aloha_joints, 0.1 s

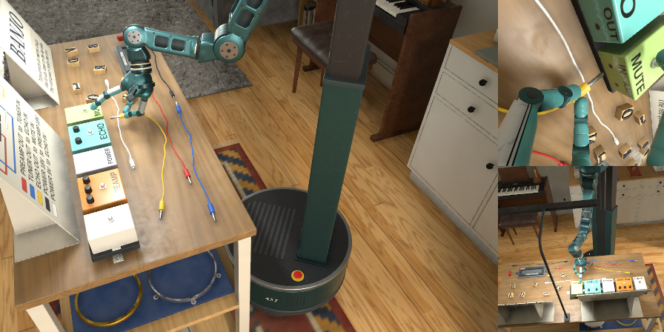R joints -15 19 83 25 -105 34, 519 173 872, 46 17 -87, 85 -37 38, 63, tips 0 -9 149, 85 49 144, -11 7 150. Torso joints 754. Base. Camera -136 1138 1668, 19 -71 -68, -96 -26 1
[-0.270, 0.330, 1.442, 0.433, -1.839, 0.600, 0.43, 0.000, -0.009, 0.149, 0.085, 0.049, 0.144, -0.011, 0.007, 0.150, 0.754, 0.000, 0.000, 0.000]

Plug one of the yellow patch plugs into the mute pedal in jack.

[-0.279, 0.361, 1.386, 0.430, -1.811, 0.597, 0.52, 0.000, 0.015, 0.132, 0.085, 0.049, 0.144, 0.023, -0.014, 0.118, 0.754, 0.000, 0.000, 0.000]
